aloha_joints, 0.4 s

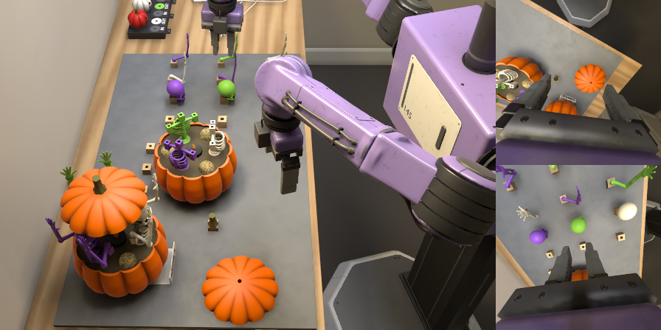R joints 110 90 78 108 -49 -118 -11, 429 -463 204, 3 -1 -100, -93 36 -3, 27. L joints 129 21 70 101 96 97 -138, 424 16 292, 0 0 -100, 0 100 0, 94. Torso joints 772. Base. Camera 638 666 1100, -15 -63 -76, -97 25 -2
[2.259, 0.365, 1.228, 1.770, 1.678, 1.687, -2.413, 1.00, 1.915, 1.572, 1.354, 1.883, -0.854, -2.054, -0.197, 0.29, 0.772, 0.000, 0.000, 0.000]

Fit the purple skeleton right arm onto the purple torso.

[2.259, 0.366, 1.227, 1.770, 1.678, 1.687, -2.414, 1.00, 1.885, 1.768, 1.263, 1.857, -1.031, -1.909, -0.585, 0.29, 0.772, 0.000, 0.000, 0.000]
